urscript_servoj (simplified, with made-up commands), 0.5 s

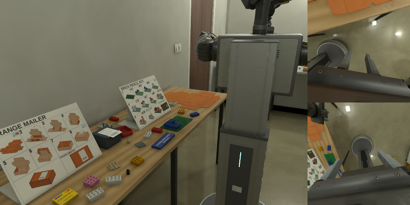R joints 143 4 -90 115 -65 48 -147, 317 5 485, 0 0 -100, 0 -100 0, 110. L joints 97 23 -114 98 -70 1 44, 533 196 152, 3 4 -100, 86 -51 0, 40. Torso joints 764. Base. Camera -1206 -116 633, 82 47 -32, 49 -87 -3
right: servoj([2.4875, 0.0623, -1.5752, 2.0037, -1.1264, 0.8304, -2.5734])
right: rq_move(0)
left: servoj([1.6941, 0.3989, -1.9872, 1.7076, -1.2239, 0.0224, 0.7647])
left: rq_move(162)
set_torso([0.764])
set_base([0.000, 0.000, 0.0000])

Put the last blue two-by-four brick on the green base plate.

right: servoj([2.4870, 0.0579, -1.5782, 1.9971, -1.1272, 0.8311, -2.5778])
left: servoj([1.6932, 0.4035, -1.9878, 1.7092, -1.2225, 0.0216, 0.7618])
set_base([0.009, 0.001, 0.1754])
